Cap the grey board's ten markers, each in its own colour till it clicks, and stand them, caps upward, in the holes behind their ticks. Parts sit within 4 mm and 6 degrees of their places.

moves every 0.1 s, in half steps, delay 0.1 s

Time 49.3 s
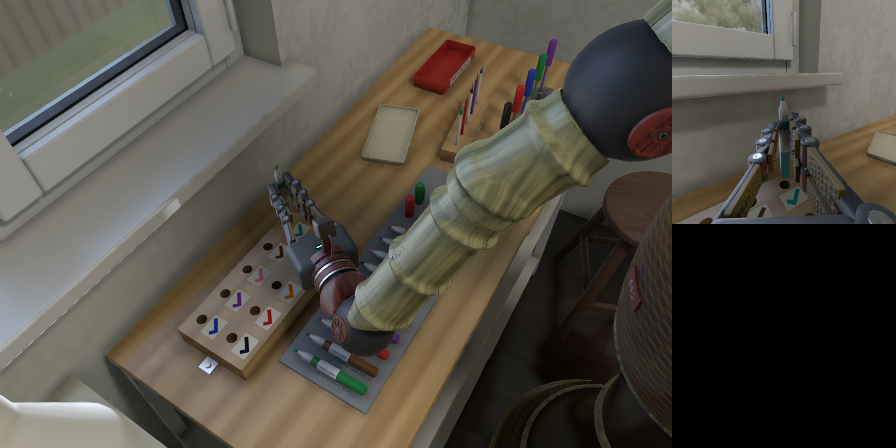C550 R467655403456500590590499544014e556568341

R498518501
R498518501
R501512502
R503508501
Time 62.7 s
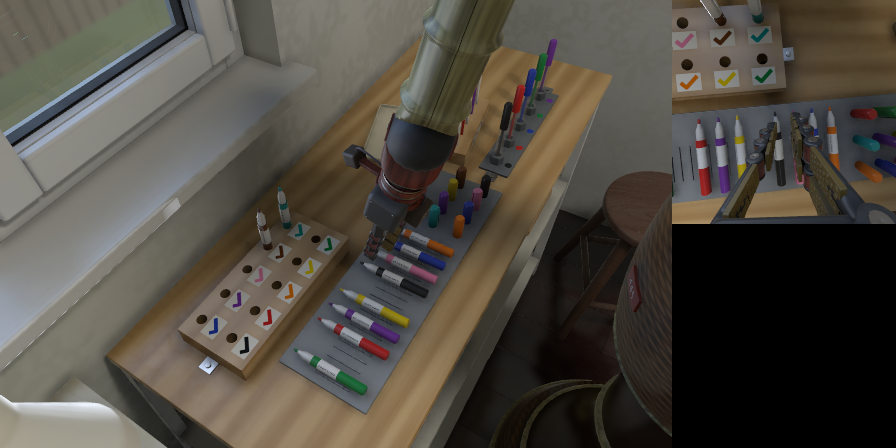C550 R505672388484597518559495580020e547505366

R517502504492498491500
R516504502492498491500
R514506503492498492500
R511504504493498494500
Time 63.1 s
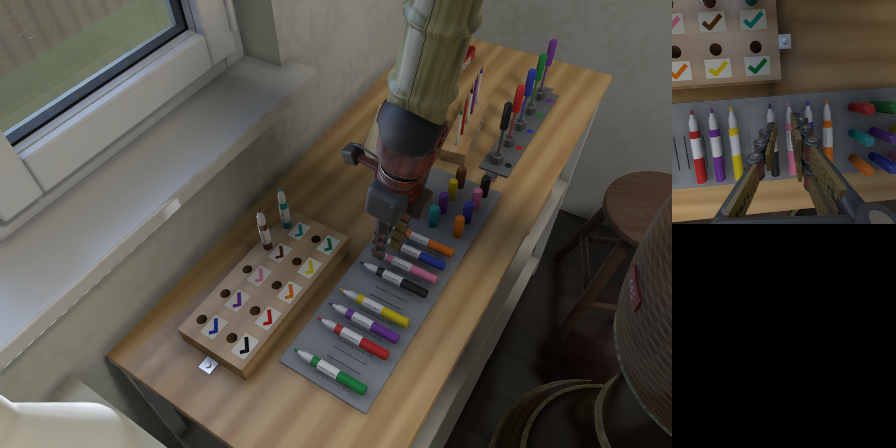C550 R507673388490599512558496581020e541504371

R510500502493498494500
R512502502494498492500
R511502500492498492500
R508502499493500494500
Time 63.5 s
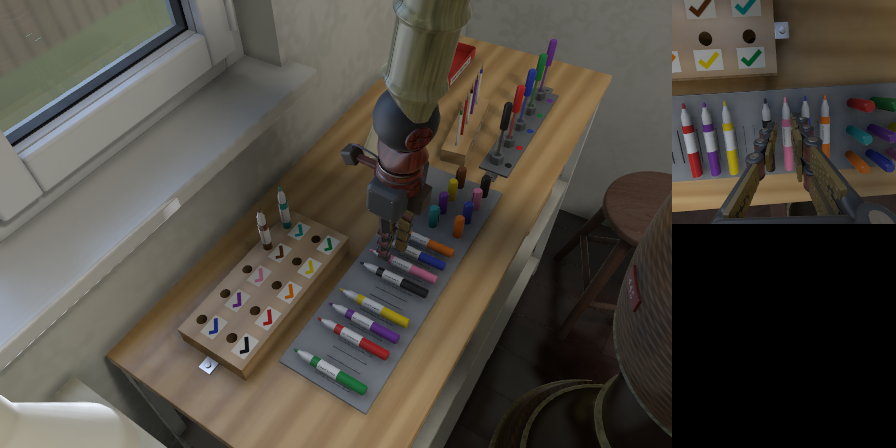C550 R509674389496600508557496582020e539504374

R507500501493500494500
R507500501493498494500
R506498499
hold
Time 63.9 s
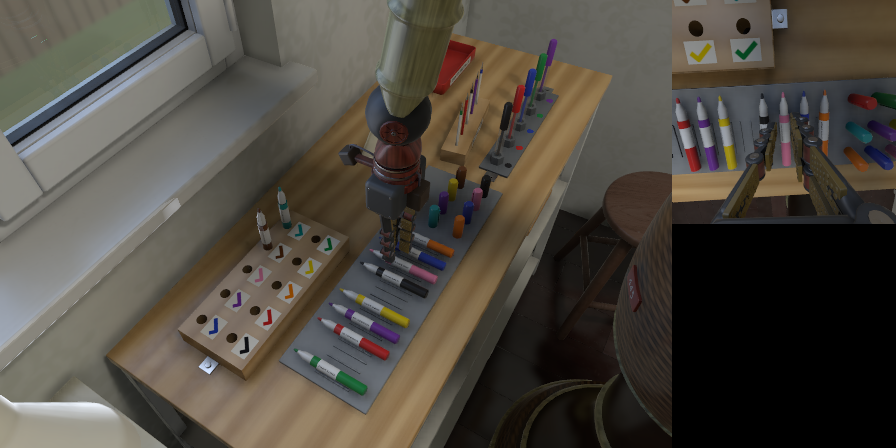C550 R511675389501600502556498583020e539506376

hold
R502498499
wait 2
R502498499
hold
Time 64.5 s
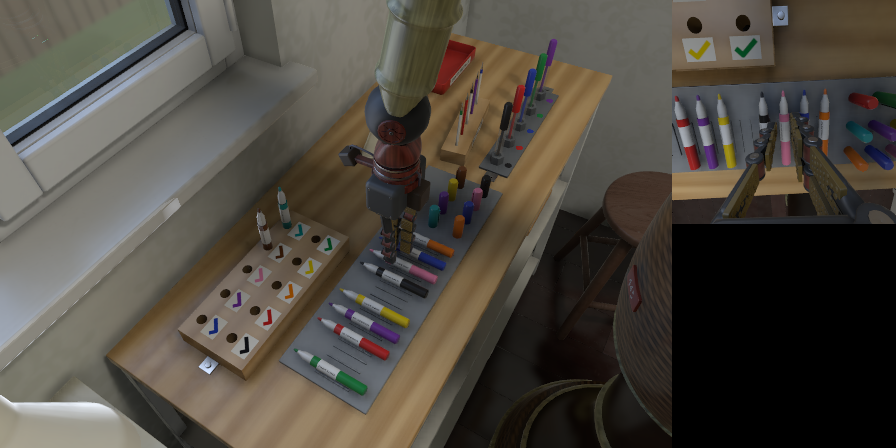C550 R511676389501600502556498583020e539506377

hold
R502498499
R501508502
R502520504499498498500
R502526504
R503522501
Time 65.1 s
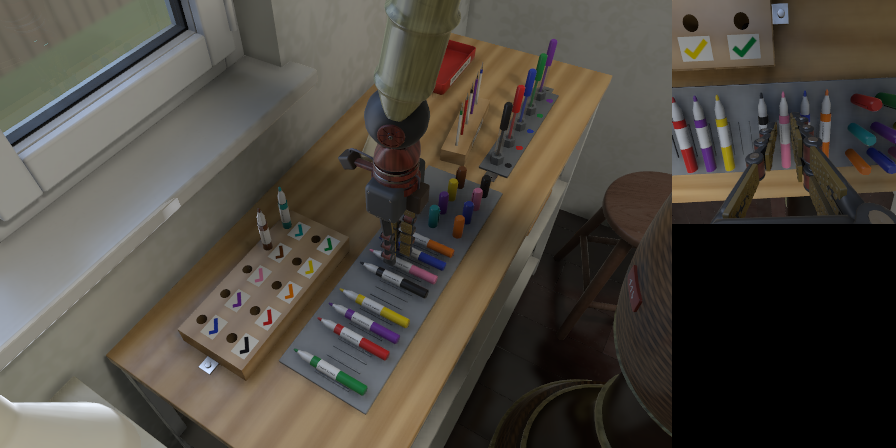C550 R511679389502600501555498584020e537510378

R502514499
R502508499
hold
R503498501
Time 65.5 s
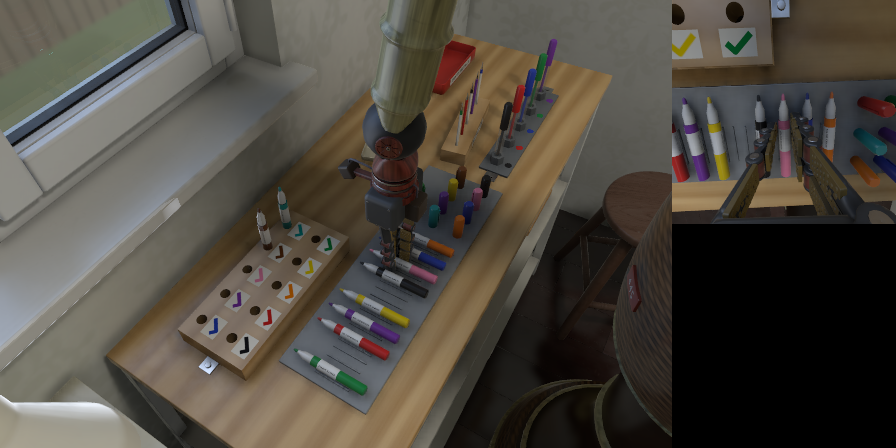C550 R511682389502600501555498584020e536512378

R503498501501500502481
hold
hold
hold
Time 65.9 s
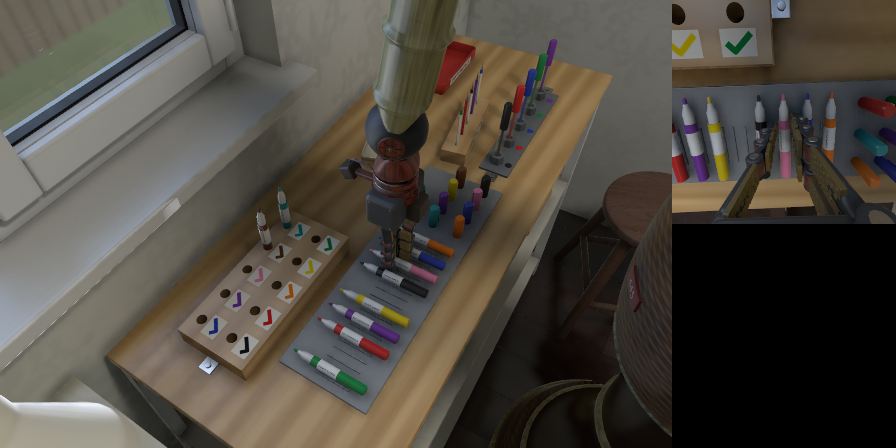C550 R511682389501600502555498584020e536512378

hold
hold
hold
hold
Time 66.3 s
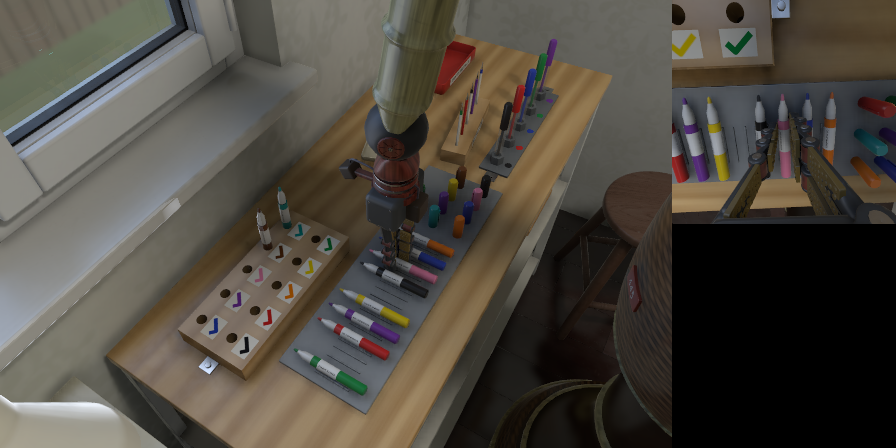C550 R511682389501600502555498584015e536512378

hold
hold
hold
hold
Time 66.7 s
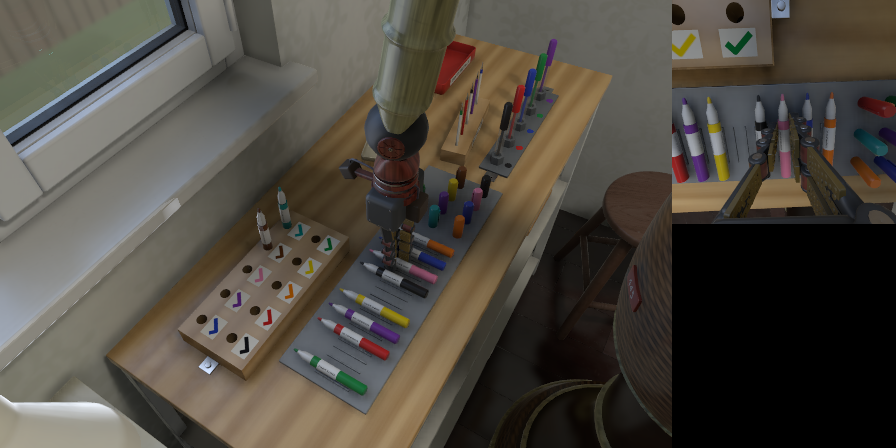C550 R511682389501600502555498583014e536512378

R503492501501502502500
R501486502504504505500
R501484502506504508500
R501484502506502508500
R502484499506502508500
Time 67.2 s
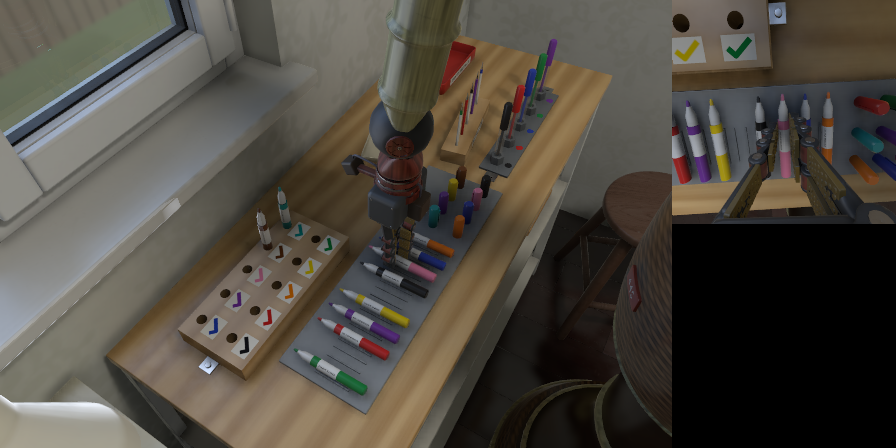C550 R511680390498600504557498582014e537510377

R499482498505502507500
R500482500505504507500
R504486498506504508500
R506486498508504509500
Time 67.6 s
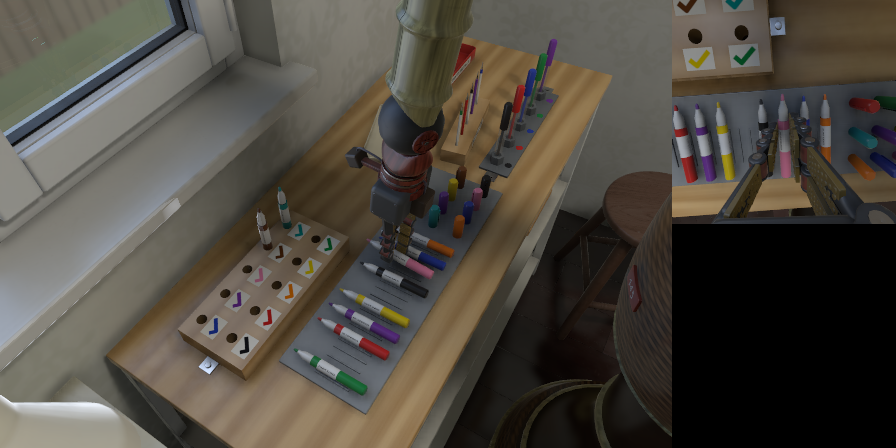C550 R510677390493599507558498581014e539506376

R507482495509504511500
R509480496509504511500
R506478498509504511500
R502480499509504511500e530500478
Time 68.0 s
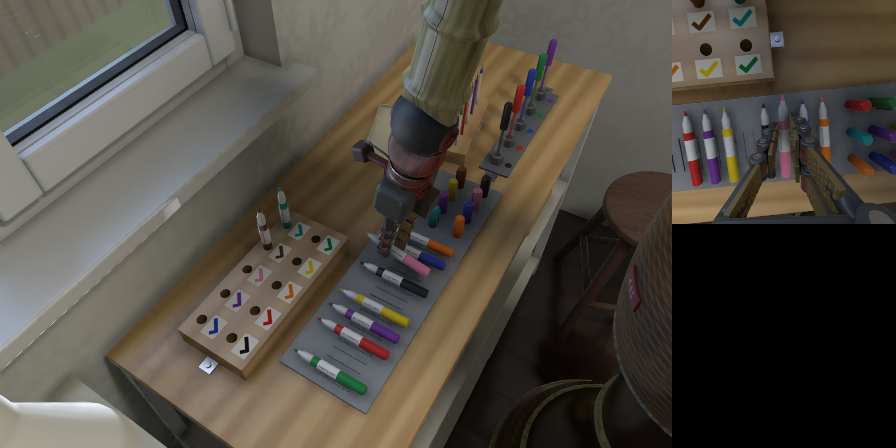C550 R509673390486598513561498579014e551506370

R496480500509506511500
R483474501514506518500
R478468499518508521500
R474464496519508524500
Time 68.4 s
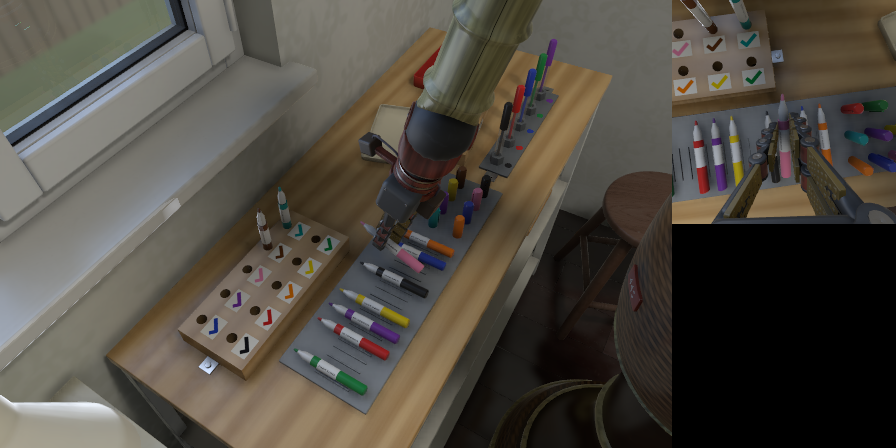C550 R506669390477595522564498577014e562506363

R461462495523506527500
R449466494525506528500e527532458
R442470492527504528500
R437476490527502528500e481534467
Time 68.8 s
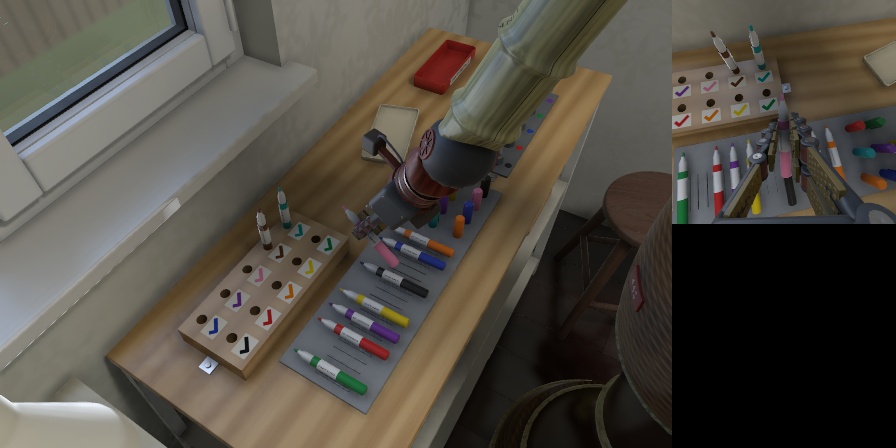C550 R498661389461584539568498573014e575512353

R434476489526502530500e464532472
R434478489526498530500
R436480488527496528500
R435484487525494528500
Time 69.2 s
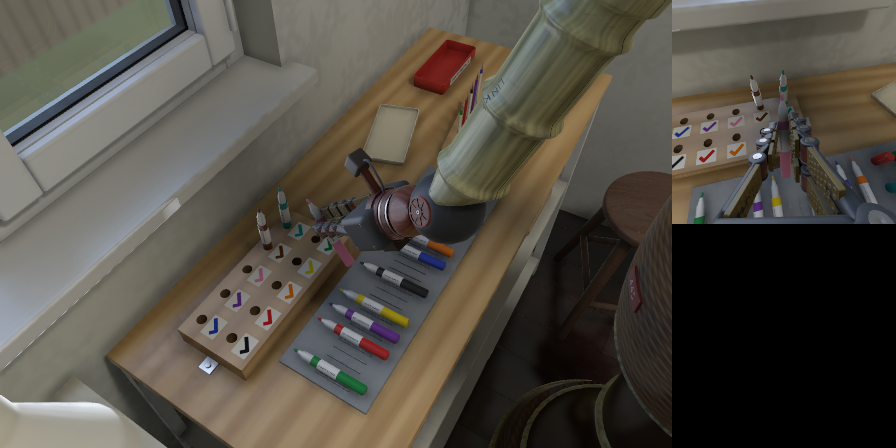C550 R481656386444562555569498572014e569522344

R435488487526492530500
R437492490526492530500
R439496489523490529500
R444500491523488529500
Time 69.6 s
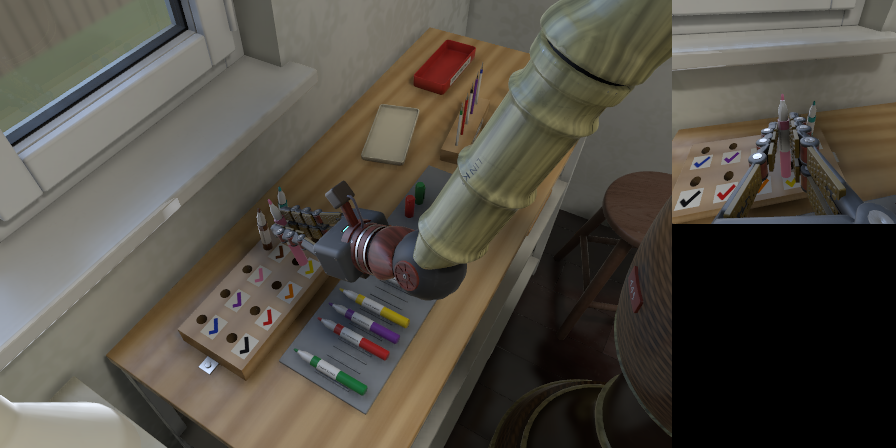C550 R468654383432540561566499575014e565534341

R449502494523488529500
R455504497523488529500e433580505
R461508501522486530500
R475518502516490521500
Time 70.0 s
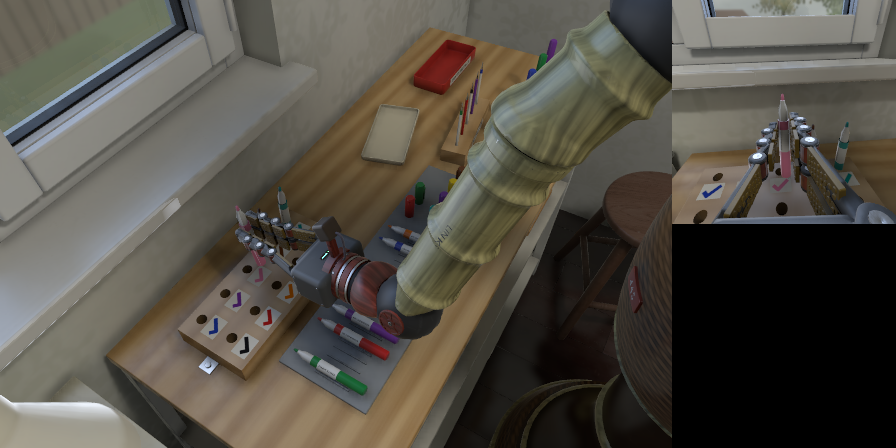C550 R455654381420509559559500581014e554555341

R495524504508496509500
R506516504
R506506504500500500500
hold
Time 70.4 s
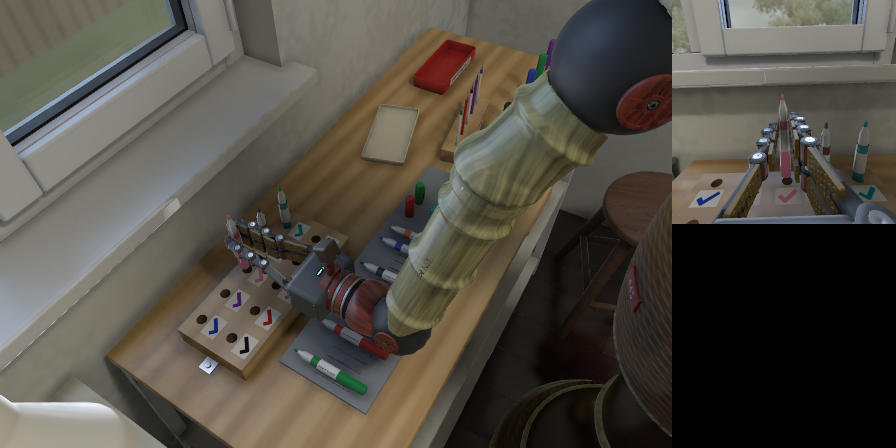C550 R452658381417500556556499583014e552562342

hold
hold
hold
hold
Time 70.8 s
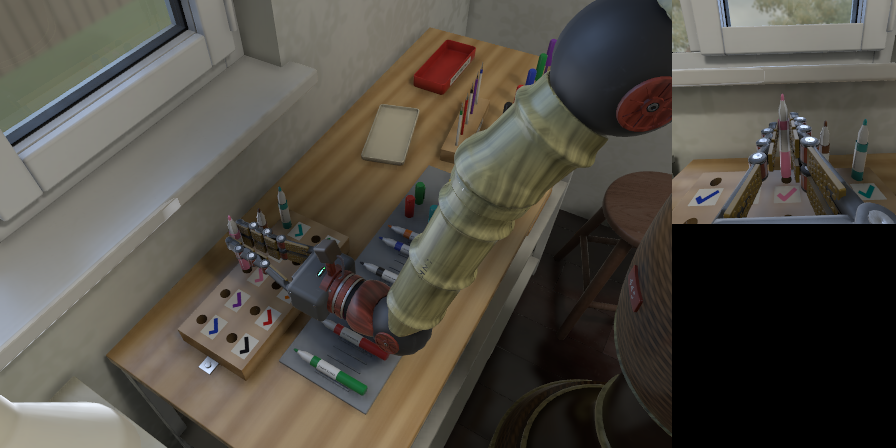C550 R452658381417500556556499583014e552562342

R503494503
hold
R503496503
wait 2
R504500500
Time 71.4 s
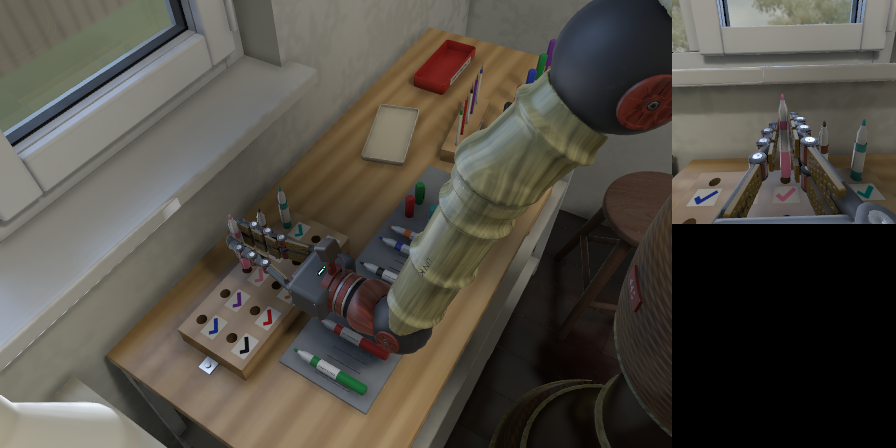C550 R452658381417501556556499583014e552562342

R504506500499500503500
R504510500
R502514499
R502520499
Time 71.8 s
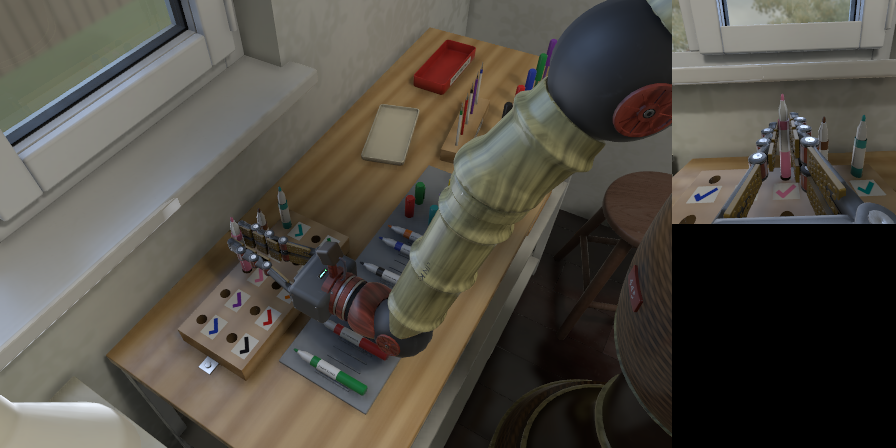C550 R453660381417500556556500583014e552564342

R503530501
R501528502
R503520501
R503508501
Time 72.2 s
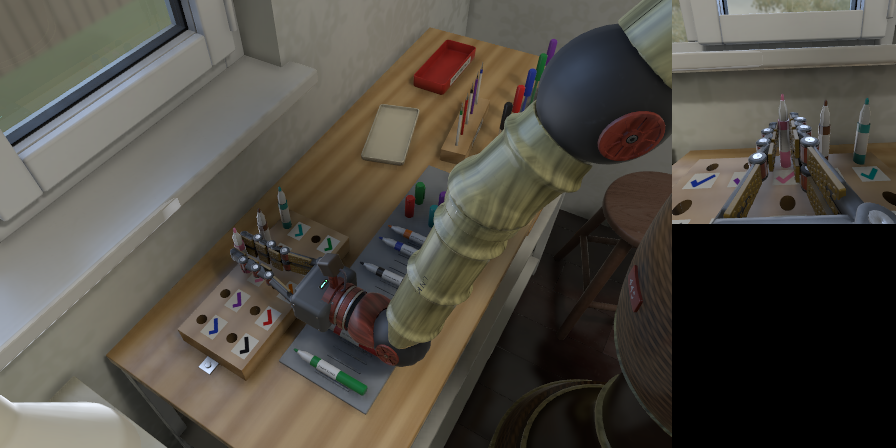C550 R452666381417500556556500583014e551570342

hold
hold
hold
hold
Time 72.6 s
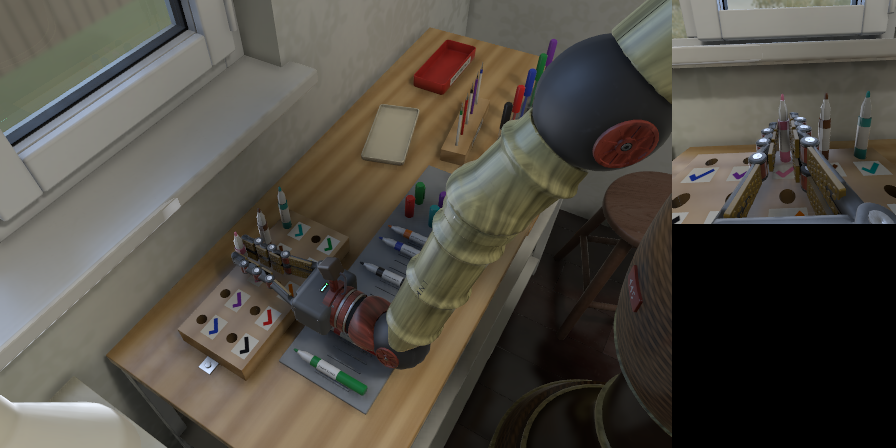C550 R453668381417500556556500583014e551571342

R503498501500500500510
hold
hold
hold
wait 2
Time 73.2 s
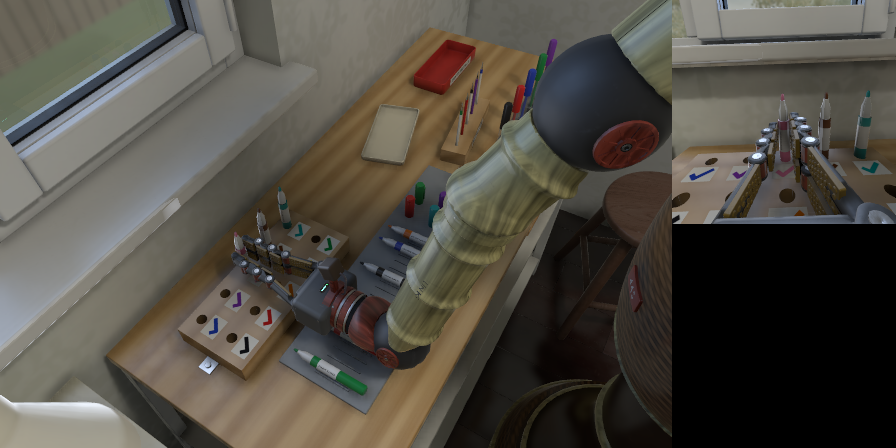C550 R453668381417500556556500583020e551571342

hold
hold
R510492498495502493500
R522486490486508482500
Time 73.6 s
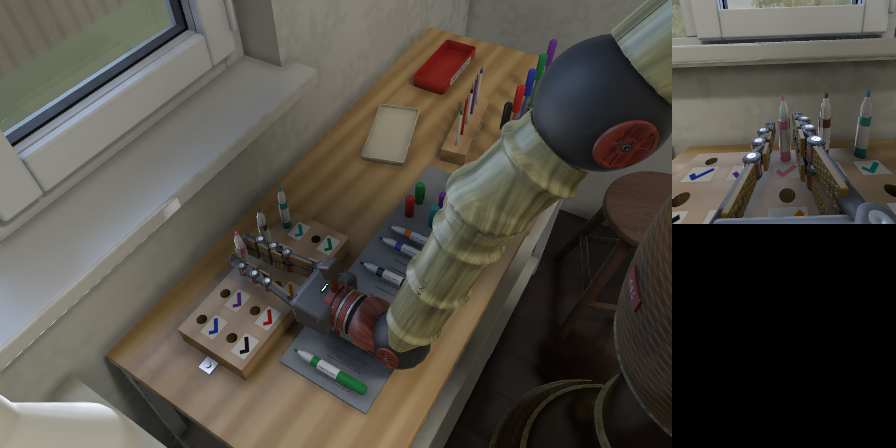C550 R453668381417501556556500583025e551569342

R530480485480514474500
R538484482478516470500
R539490483477514471495
R539494485475514472500
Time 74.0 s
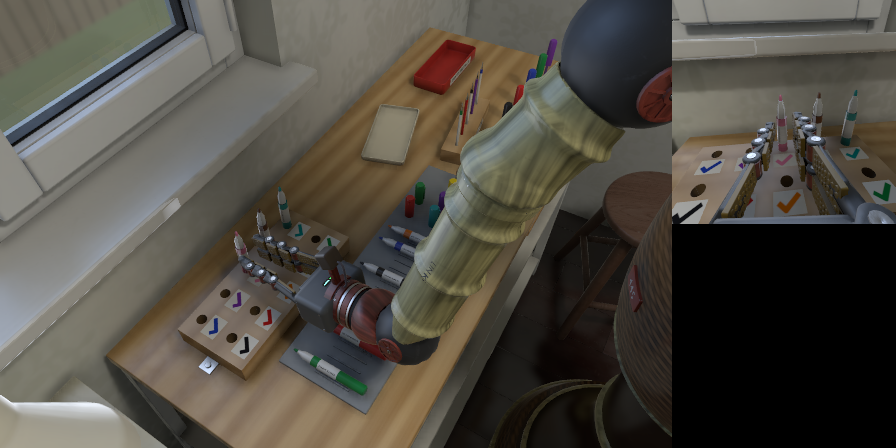C550 R459665377425524562564500577025e553550337

R539496485474514470500
R541498484474510470500
R543500484472508471500
R545504483472508471500
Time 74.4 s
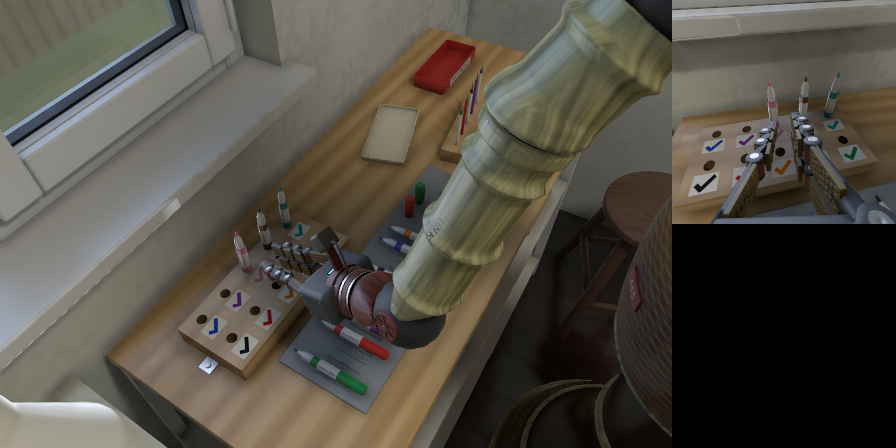C550 R466665374436548561569500572020e555537336

R540504483472506471500
R541508484470502471500
R541508484470500471500
R541508484472498471500
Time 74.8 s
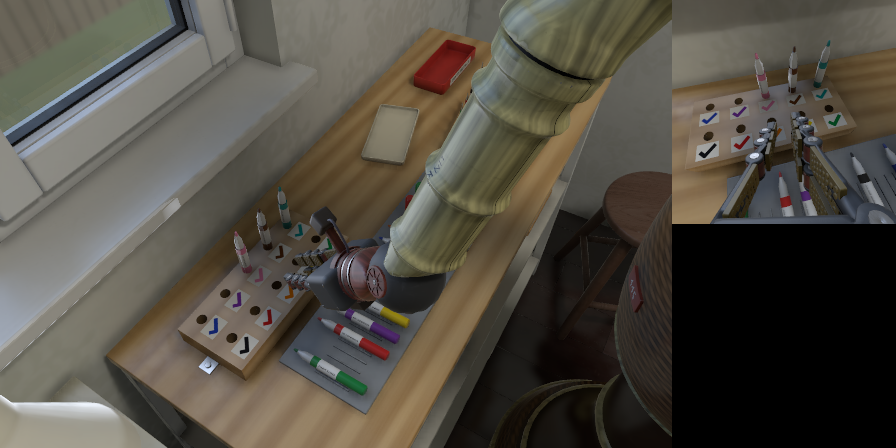C550 R476667370453574548572500570020e556521339

R539508483472494471500
R537510484470492471500
R534510488474492474500
R528508490478492479500
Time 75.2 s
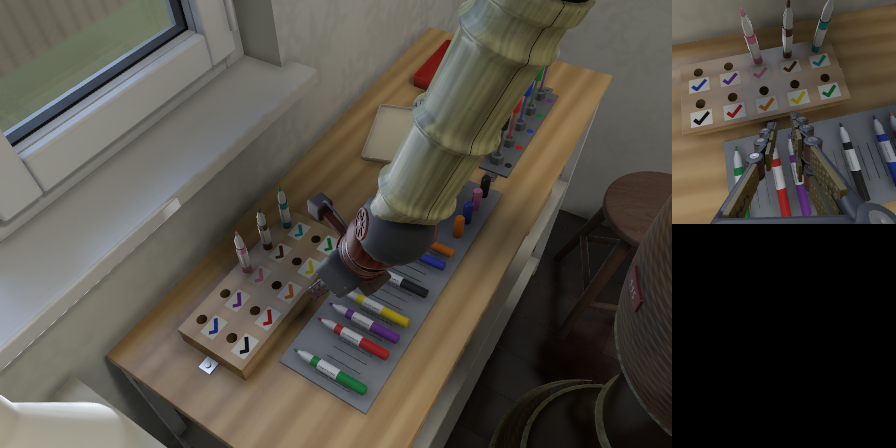C550 R483670367467589532569500572020e552514343

R527508491482492479500
R523506492485492480500
R517506495487492484500
R514506498488494488500
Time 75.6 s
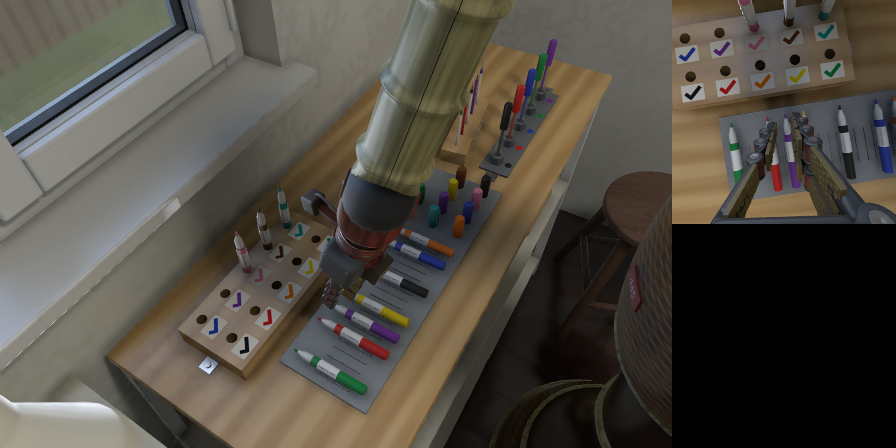C550 R488671364479596518564499576020e541507349

R517504499491494489500e469504518
R516504497491494489500
R516504497491494489500
R516510497490494487500
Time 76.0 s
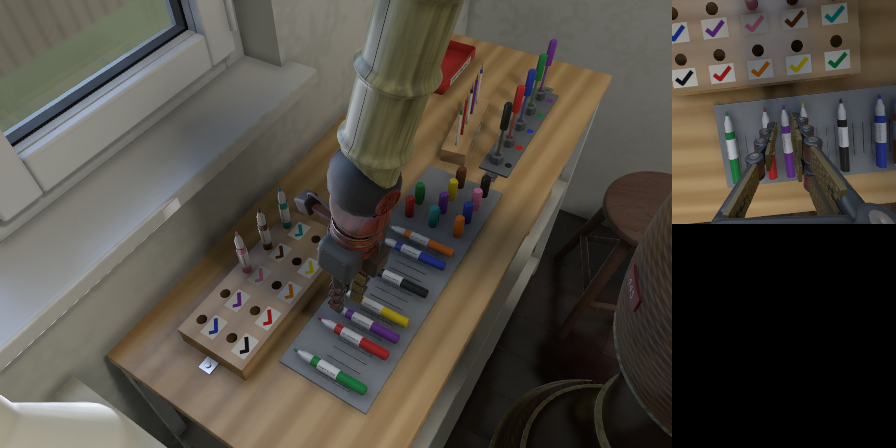C550 R491673364489599509560500580020e534506354

R512506497489492485500
R511504495487492486500
R507502497492494491500
R504498498
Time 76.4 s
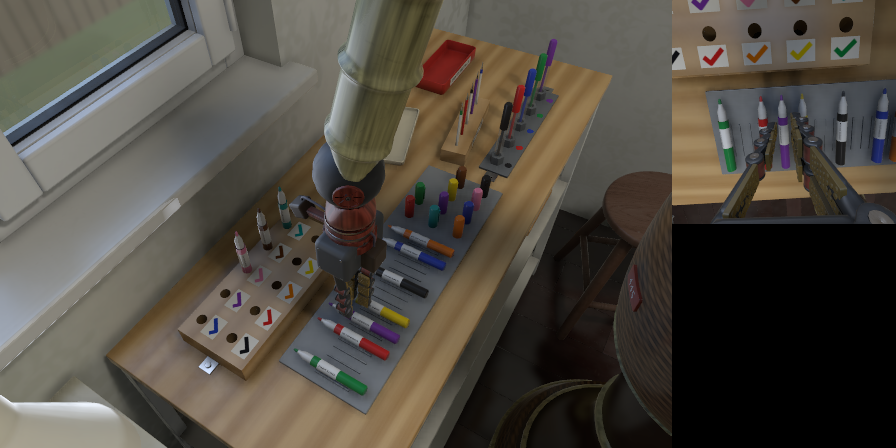C550 R493675363498600502557500582020e532508356

hold
R503496501498500501500
hold
hold
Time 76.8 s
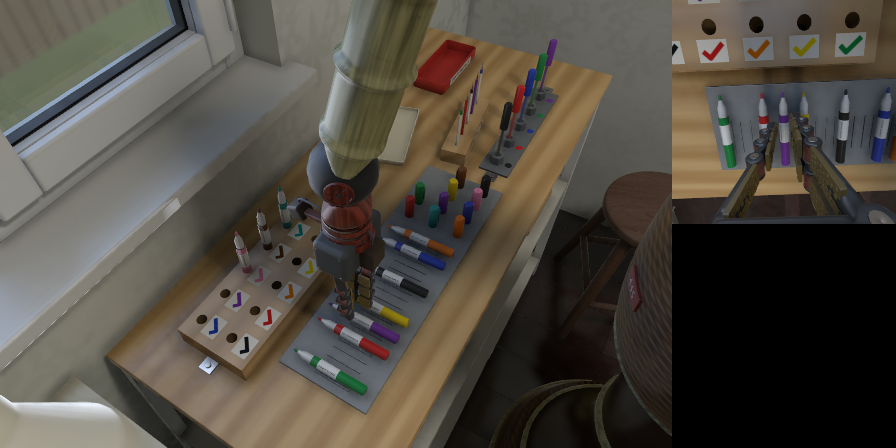C550 R493675363500600500555500583020e532508357

R503510501
R503522501
R503526501
R500522500
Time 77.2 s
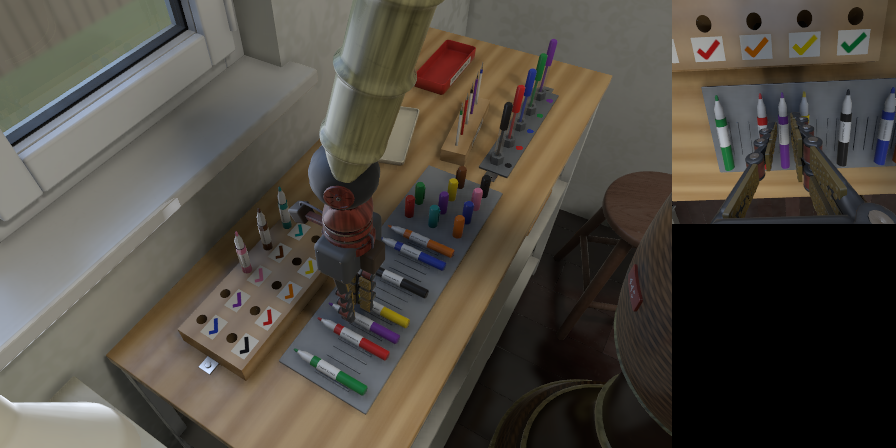C550 R494678363500600500556500583020e531511357

R503516501
R503506501
R503500501
hold
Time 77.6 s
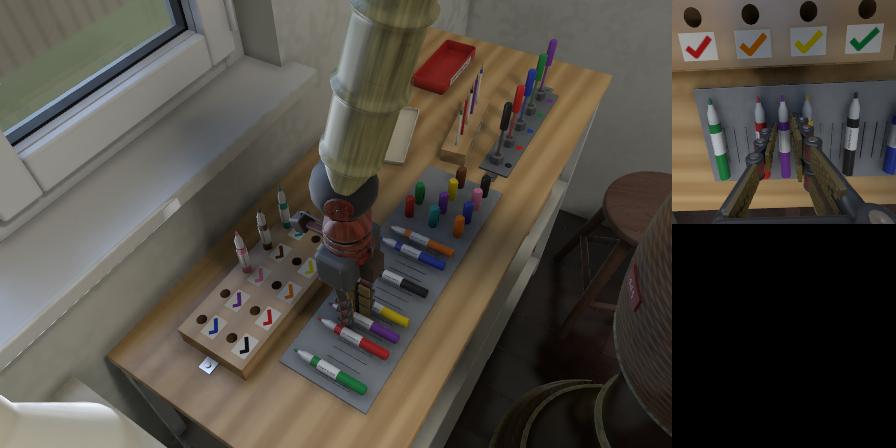C550 R493682363500600500556500583020e529514357

R503498501500498500481
hold
hold
hold
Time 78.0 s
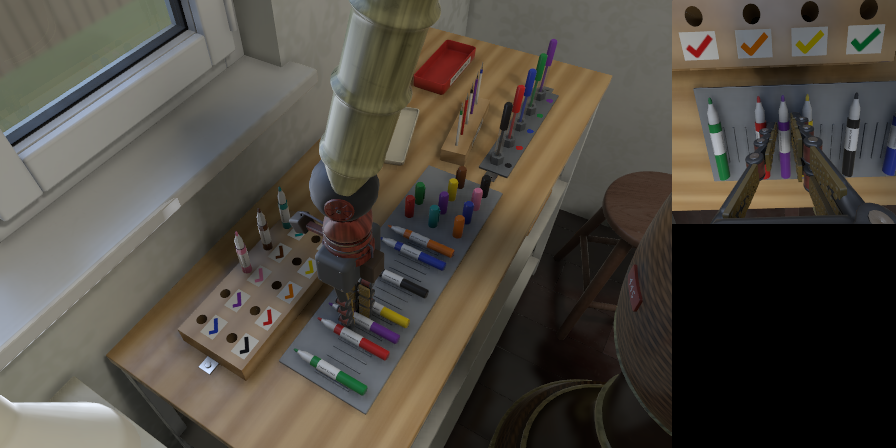C550 R493682363500600500555500584020e529514357

hold
hold
hold
hold
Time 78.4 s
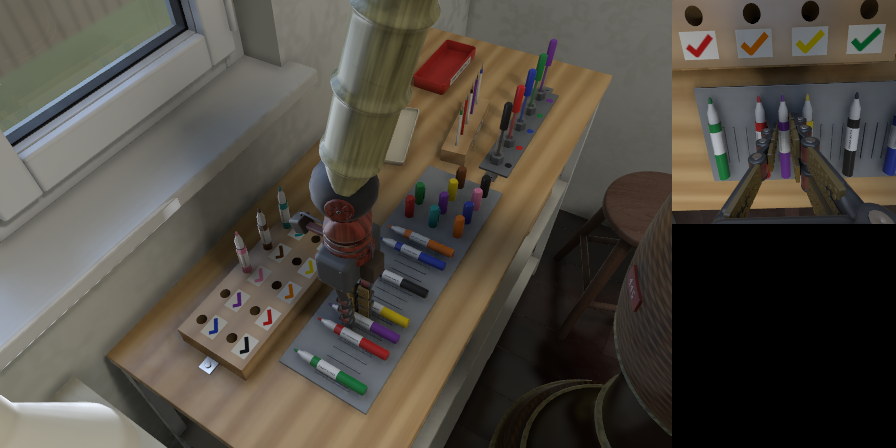C550 R493682363500600500555500584015e529514357

hold
hold
hold
hold
R503490503504502505500
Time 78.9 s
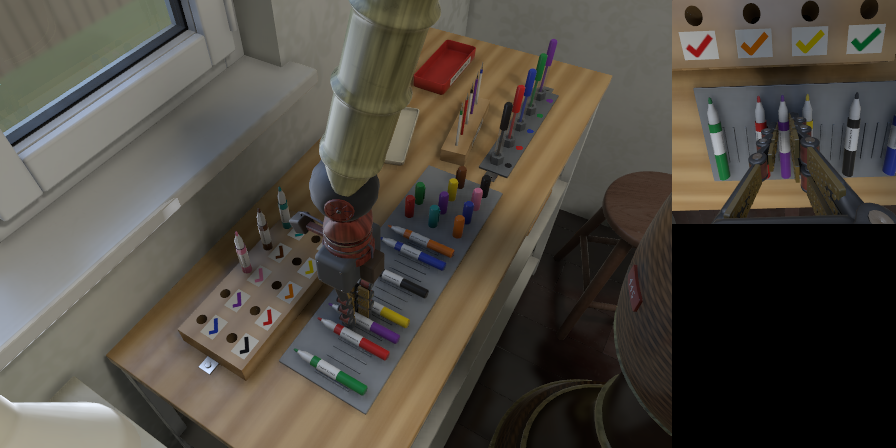C550 R493682363500600500555500584014e529514357

R503482503508502508500
R503476501508500509500
R501476502507498510500
R499478503507500512500
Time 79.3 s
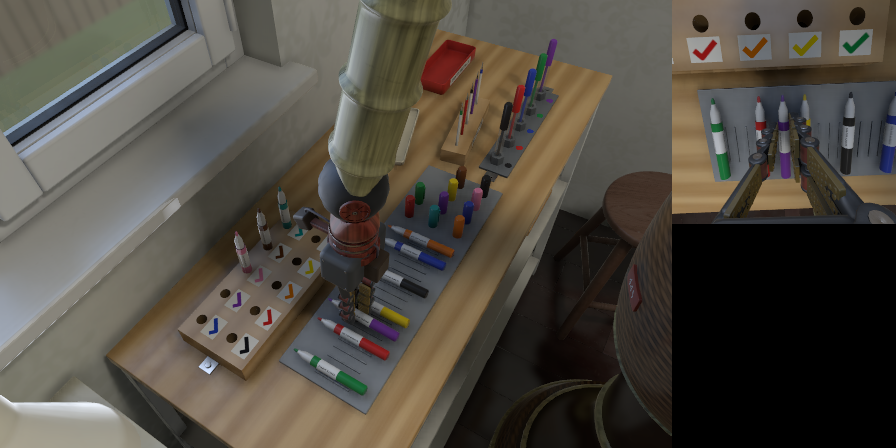C550 R493680363495600504556499583014e531511355

R499478503507500512500
R498480501507500510500
R498480501507500510500
R501482502507500510500
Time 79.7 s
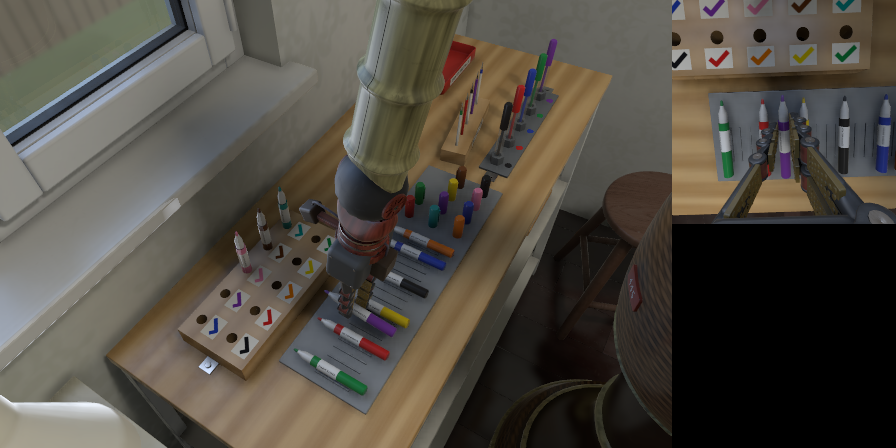C550 R492675363486599509555500583014e536507352

R503484503507500510500e522502486
R503486503508500509500
R497484503509500511500
R489476505512500517500
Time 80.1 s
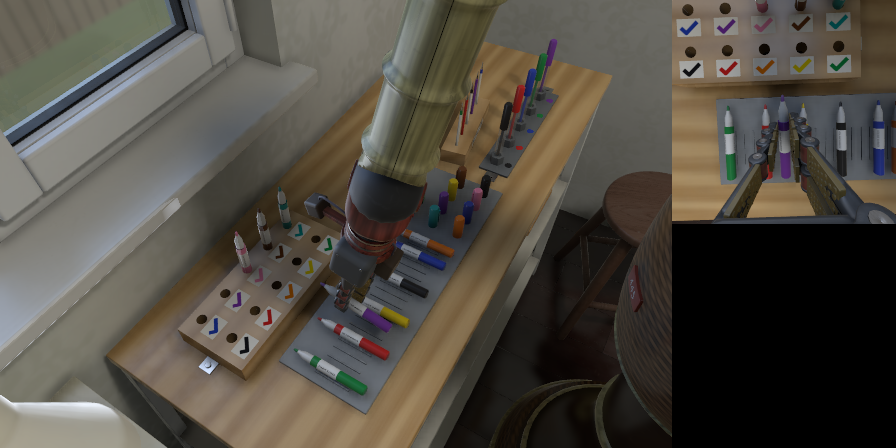C550 R491672363479597514555499584014e542507350

R485470506514500522500
R477468508516500526500
R467468510519500529500e541522478
R458468509522500530500
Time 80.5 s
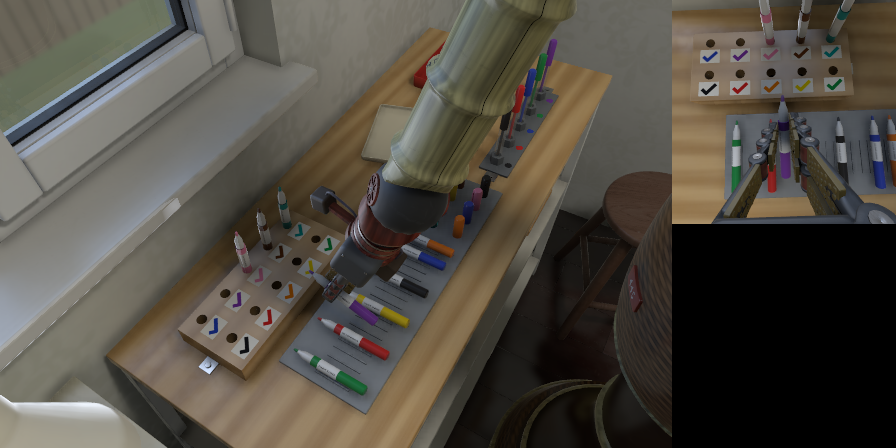C550 R486666364465591524555500583014e558510346

R451472508522500530500
R449474509521500533500
R449474509521500533500
R450476511522500532500
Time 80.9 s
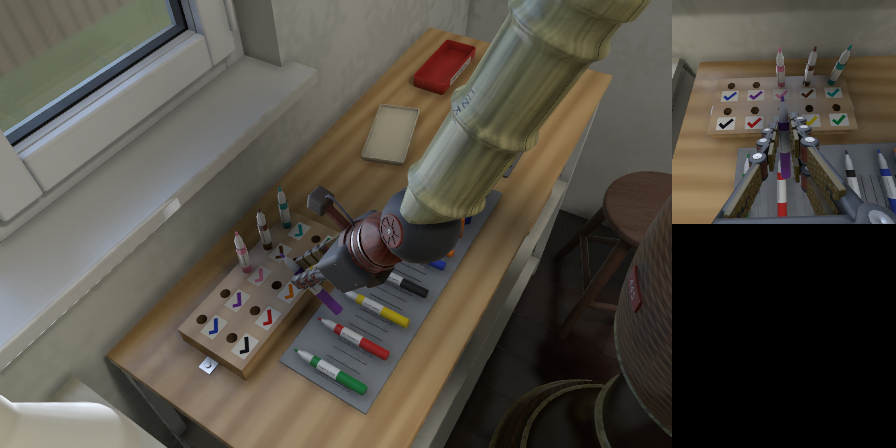C550 R475660366446575537555499583014e564516341

R449480509522500532500
R449484507521500533500
R449486507521500533500
R449490509522500532500e456566489
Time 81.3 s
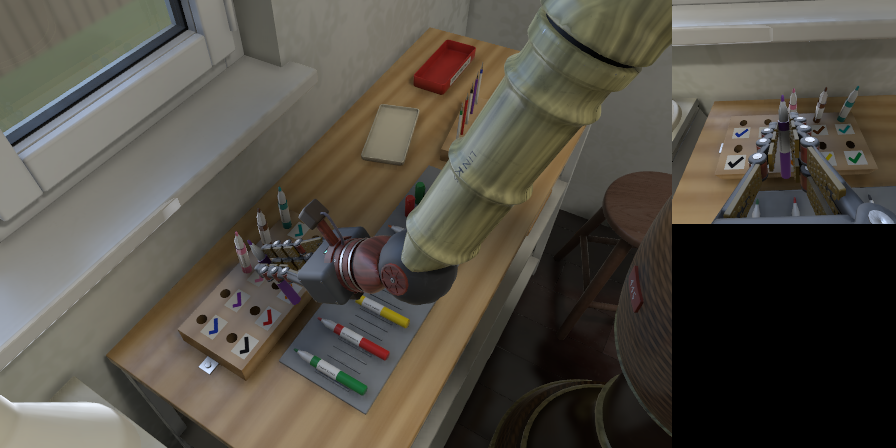C550 R463655367430554547556500583014e563527338

R454494509522500530500
R456496508522500530500
R460496509522500532500
R466502508522500532500
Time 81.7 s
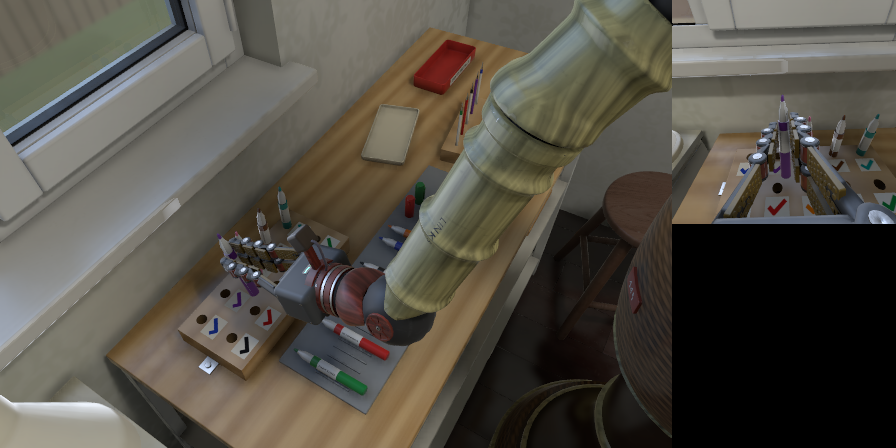C550 R452653369421528554556499583014e556541335

R472506506522500532500
R483514505517500525500
R495522504
R504520505
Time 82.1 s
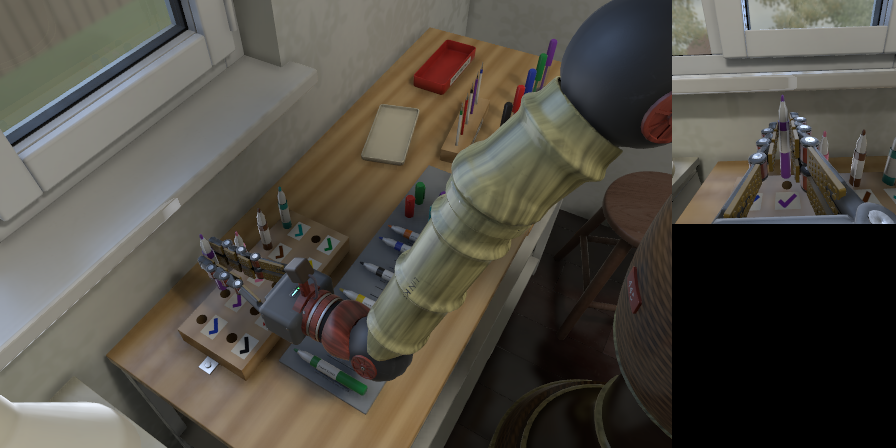C550 R444655369417501556556500583014e551563335

R506508504
hold
hold
R503500501
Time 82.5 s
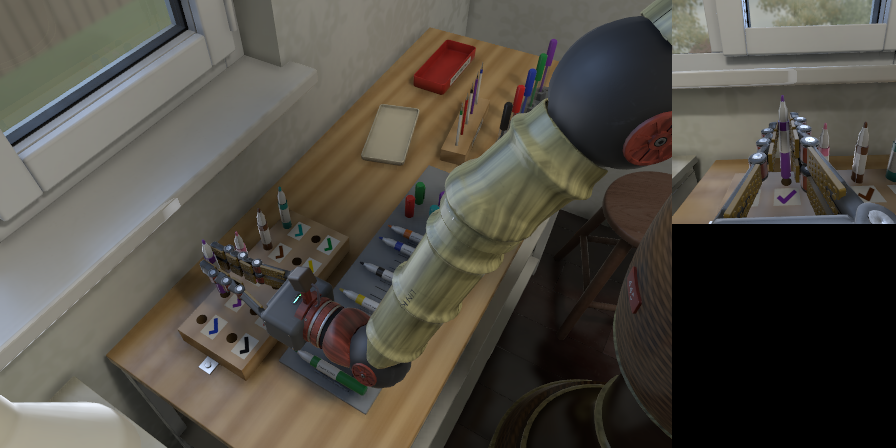C550 R445657370417501556556499583014e550564335

hold
hold
R503496501
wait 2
R504502500499500503500
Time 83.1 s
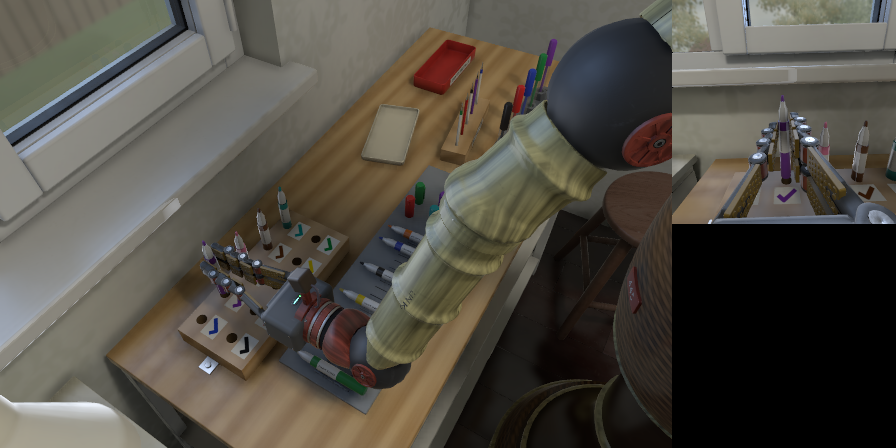C550 R444658369417501556556499583014e550564335

R506508499
R504510500501500502500
R503510501
R503522503
